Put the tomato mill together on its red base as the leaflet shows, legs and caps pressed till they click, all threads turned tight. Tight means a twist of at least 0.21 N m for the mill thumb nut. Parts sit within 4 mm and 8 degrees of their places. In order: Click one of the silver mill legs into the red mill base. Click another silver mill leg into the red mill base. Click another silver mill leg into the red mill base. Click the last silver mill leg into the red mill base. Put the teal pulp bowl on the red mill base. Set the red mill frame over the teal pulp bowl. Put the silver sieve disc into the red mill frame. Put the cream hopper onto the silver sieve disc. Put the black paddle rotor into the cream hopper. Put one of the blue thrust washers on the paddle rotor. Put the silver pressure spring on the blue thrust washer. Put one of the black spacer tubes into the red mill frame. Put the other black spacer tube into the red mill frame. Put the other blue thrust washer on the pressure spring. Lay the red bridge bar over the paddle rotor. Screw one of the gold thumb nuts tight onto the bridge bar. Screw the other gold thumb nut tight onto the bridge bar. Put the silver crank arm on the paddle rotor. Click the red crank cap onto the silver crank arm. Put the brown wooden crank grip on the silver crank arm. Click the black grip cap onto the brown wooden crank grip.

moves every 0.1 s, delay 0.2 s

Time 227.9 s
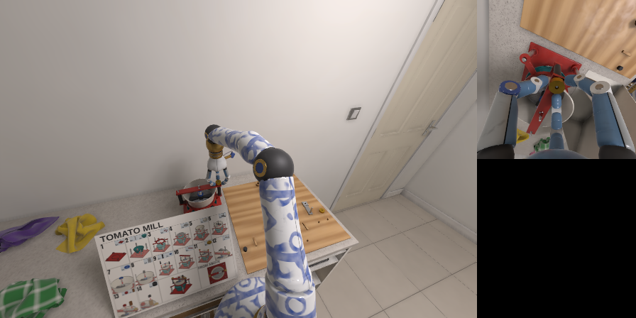C535 R479637396500600501515501401029t500478646i519511647m480512646e523564328

R500500500500535500500t500501499i496498498m503498499
R500500500499544500500t500510495i484491491m514491492
R500500500499548500500t500519489i474485482m525485483
R500499500499549500500t500525486i468483476m530482478
R501499500500550500500t500526484i465482472m531482475
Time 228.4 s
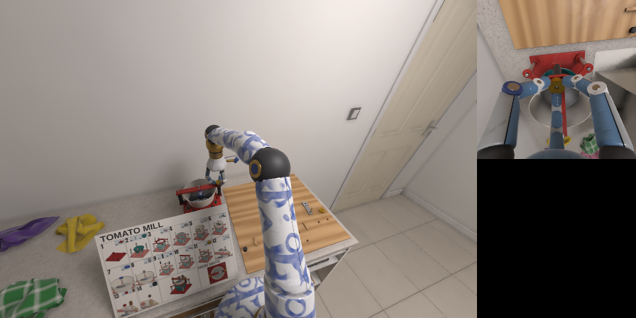C535 R479637396500600500452500412021t500482645i517508646m484509645e520563326

R501499500500550500500t500527484i464481471m532482474
R500499499499549500500t500526484
R500499499499549500500m532483475
R500499500500550500500t500525485i465481472
R500499500500550500500
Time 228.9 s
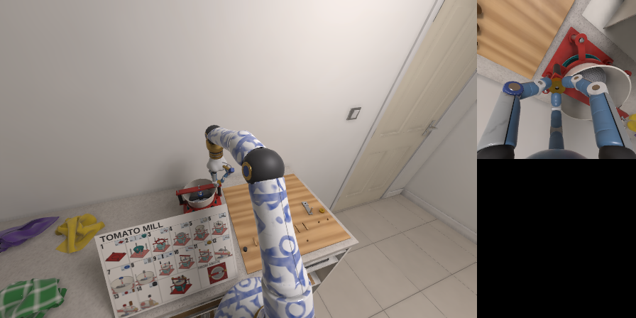C535 R479637396500600500401500484019t500483644i516509646m485508645e516561324

R500499500499548500500
R500499500499541500500i465481472m531483476
R500499500500534500500
R500499500500531500500
R499499500499530500500
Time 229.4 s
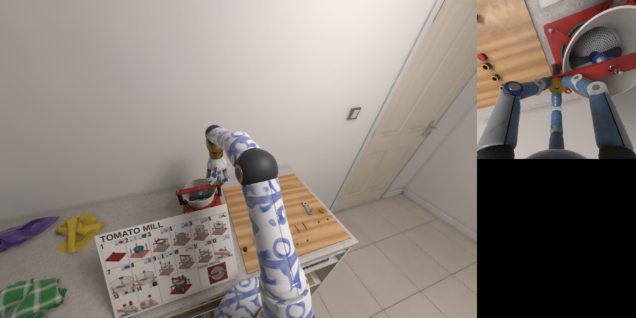C535 R479637396500600501420500560019t500483644i517508646m485509645e512561323

R500500500499529500500
R500500500500529499500
R500499500500529499500t500524485i465483473m529483477
R500500500500529500500
R500500500500530500500
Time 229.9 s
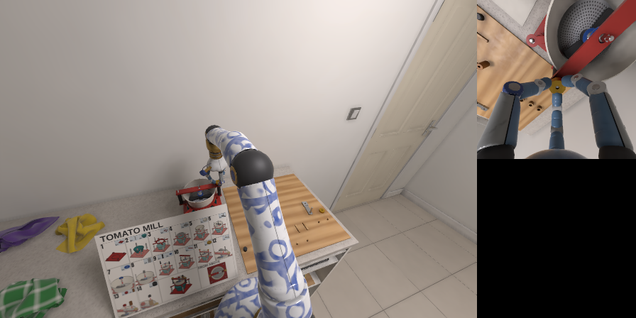C535 R479637396501600500462500593019t500483644i518508646m486509645e510561322

R500500500500528500500
R500500500500521500500t500525484i462484471m528481476
R500500501500514500500m528478476
R500499501500511500500i461487471
R501499501500510500500t501526484i461489471m527476475
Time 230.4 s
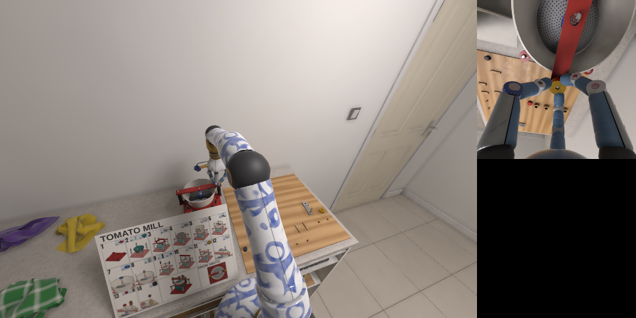C535 R479637396500600501504499600019t500483644i518504645m488513644e508561321

R501499501500509500500
R501499501500511500500t501525484i461491472m526474475
R501500501500518500500t501525485i461493473m525473476
R500500500500499500500
Rt501525485i461495473m524471476
